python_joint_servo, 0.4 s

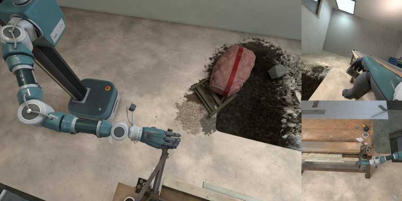R joints 64 56 -76 63 -165 2 -91, 764 -385 824, 62 28 -74, 79 -25 57, 72, tips 15 4 124, 21 90 125, 4 90 125, -12 91 122, -28 93 108. Torso joints 568. Camera 754 -578 1529, -14 43 -89, 98 19 -6
arm.servo_j([1.120, 0.980, -1.327, 1.098, -2.881, 0.037, -1.592])
arm.gripper.move(0.072)
arm.move_thumb(0.015, 0.004, 0.124)
arm.move_index(0.021, 0.090, 0.125)
arm.move_middle(0.004, 0.090, 0.125)
arm.move_ring(-0.012, 0.091, 0.122)
arm.move_little(-0.028, 0.093, 0.108)
torso.move(0.568)

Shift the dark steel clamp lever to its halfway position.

arm.servo_j([1.071, 0.933, -1.268, 1.050, -2.883, 0.025, -1.632])
arm.move_thumb(0.015, 0.003, 0.124)
arm.move_middle(0.004, 0.091, 0.125)
